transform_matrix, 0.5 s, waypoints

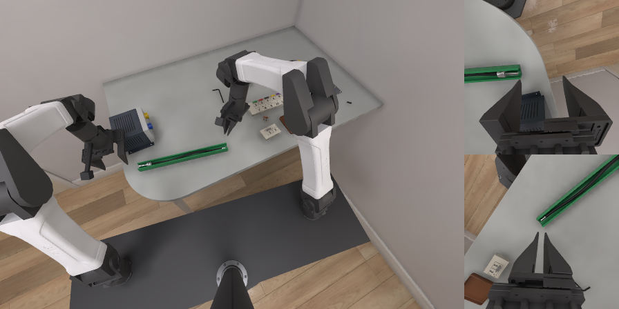R 399 -115 110, -11 16 -98, 72 70 4, 10. L 399 301 80, 2 1 -100, 1 100 1, 75. Camera 15 -18 687, 44 -13 -89, -29 -96 0
right matrix: -0.688 0.718 -0.108 0.399 0.700 0.695 0.163 -0.115 0.193 0.037 -0.981 0.110; gripper: 0.010
left matrix: -1.000 0.013 0.024 0.399 0.013 1.000 0.008 0.301 -0.023 0.008 -1.000 0.080; gripper: 0.075

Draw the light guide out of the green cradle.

right matrix: -0.171 0.981 -0.088 0.402 0.942 0.189 0.278 0.035 0.289 -0.036 -0.957 0.076
